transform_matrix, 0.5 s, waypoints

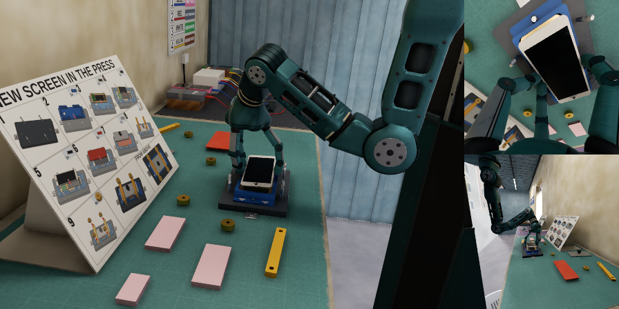R 277 -230 57, 0 0 -100, -2 100 0, 46, tips 0 -10 153, 63 36 152, -9 5 154. Base. Camera 599 518 408, -34 -87 -37, -94 34 5
matrix: -1.000 -0.016 -0.002 0.277 -0.016 1.000 0.004 -0.230 0.002 0.004 -1.000 0.057; gripper: 0.046; thumb: 0.000 -0.010 0.153; index: 0.063 0.036 0.152; middle: -0.009 0.005 0.154
base: 0.000 0.000 0.000

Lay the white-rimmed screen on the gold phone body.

matrix: -1.000 -0.014 -0.004 0.278 -0.014 1.000 -0.001 -0.230 0.004 -0.001 -1.000 0.047; gripper: 0.031; thumb: 0.000 -0.009 0.152; index: 0.058 0.033 0.154; middle: -0.007 0.004 0.153
